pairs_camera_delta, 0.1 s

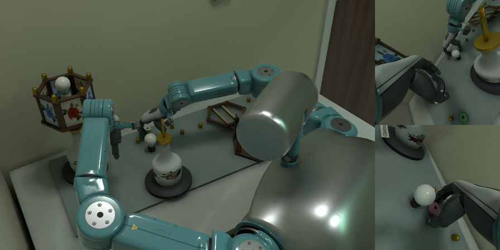R -119 45 1445, 5 80 60, -91 -21 35, 54, tips 15 12 124, 24 81 125, 7 81 125. L -206 63 1180, 5 80 60, 16 59 -79, 54, tips 15 -13 124, 23 -81 126, 6 -82 125. Base. Camera 927, -5 -80 -60

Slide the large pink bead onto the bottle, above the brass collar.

R: position x=+0 y=+0 z=+0 grip=-10 thumb thumb_x=+0 thumb_y=+6 thumb_z=+0 index index_x=+0 index_y=-5 index_z=+0 middle middle_x=+0 middle_y=-5 middle_z=+0 | L: position x=+0 y=+0 z=+0 grip=+1 thumb thumb_x=+0 thumb_y=+0 thumb_z=+0 index index_x=+0 index_y=+0 index_z=+0 middle middle_x=+0 middle_y=+0 middle_z=+0 | base forward=+0 left=+0 turn_left=+0.0
